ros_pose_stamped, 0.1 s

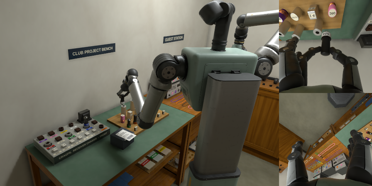R 415 -339 500, 0 0 -100, 0 100 0, 126, tips 0 -75 145, 23 74 147, 0 74 147, -23 74 147. L 572 402 227, 44 24 -86, -50 86 -2, 18, tips 0 19 143, 23 -78 145, 0 -17 145, -23 -78 145. Base. Camera -843 501 845, 91 -14 -38, -14 -99 4
right_pose: {position: {x: 0.4155, y: -0.3389, z: 0.5004}, orientation: {x: 0.000, y: -1.000, z: -0.001, w: 0.001}}
right_gripper: {position: 0.1261}
right_thumb: {thumb_x: 0.0000, thumb_y: -0.0753, thumb_z: 0.1451}
right_index: {index_x: 0.0230, index_y: 0.0736, index_z: 0.1467}
right_middle: {middle_x: 0.0000, middle_y: 0.0736, middle_z: 0.1467}
right_ring: {ring_x: -0.0230, ring_y: 0.0736, ring_z: 0.1467}
left_pose: {position: {x: 0.5718, y: 0.4021, z: 0.2265}, orientation: {x: -0.254, y: 0.932, z: 0.060, w: 0.253}}
left_gripper: {position: 0.0180}
left_thumb: {thumb_x: 0.0000, thumb_y: 0.0189, thumb_z: 0.1430}
left_index: {index_x: 0.0230, index_y: -0.0782, index_z: 0.1446}
left_middle: {middle_x: 0.0000, middle_y: -0.0168, middle_z: 0.1448}
left_ring: {ring_x: -0.0230, ring_y: -0.0784, ring_z: 0.1448}
base: {forward: 0.0000, left: 0.0000, turn_left: 0.000}

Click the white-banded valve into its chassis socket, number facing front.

right_pose: {position: {x: 0.4158, y: -0.3392, z: 0.5003}, orientation: {x: 0.000, y: -1.000, z: -0.001, w: 0.000}}
left_pose: {position: {x: 0.5559, y: 0.4541, z: 0.2268}, orientation: {x: -0.255, y: 0.931, z: 0.063, w: 0.254}}
left_gripper: {position: 0.0032}
left_thumb: {thumb_x: 0.0000, thumb_y: -0.0167, thumb_z: 0.1221}
left_index: {index_x: 0.0230, index_y: -0.0779, index_z: 0.1448}
left_middle: {middle_x: 0.0000, middle_y: 0.0319, middle_z: 0.1063}
left_ring: {ring_x: -0.0230, ring_y: -0.0785, ring_z: 0.1447}
base: {forward: 0.0000, left: -0.0001, turn_left: 0.000}
